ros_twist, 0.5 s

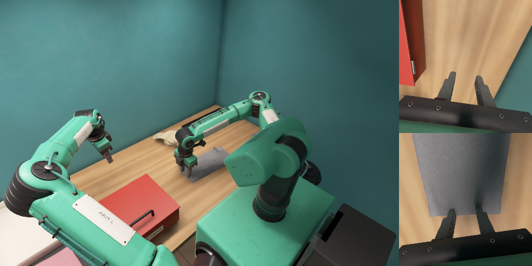R 520 -132 15, 0 -1 -100, -100 1 0, 38. L 704 143 154, 2 -15 -99, 100 0 2, 37. Base. Camera -63 374 841, 56 -56 -61, -69 -72 3

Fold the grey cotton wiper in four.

right_twist: {linear: {x: 0.000, y: 0.001, z: 0.000}, angular: {x: 0.00, y: 0.00, z: 0.00}}
right_gripper: {position: 0.029}
left_twist: {linear: {x: 0.000, y: 0.000, z: 0.000}, angular: {x: 0.00, y: 0.00, z: 0.00}}
left_gripper: {position: 0.037}
cmd_vel: {linear: {x: 0.000, y: 0.000}, angular: {z: 0.000}}
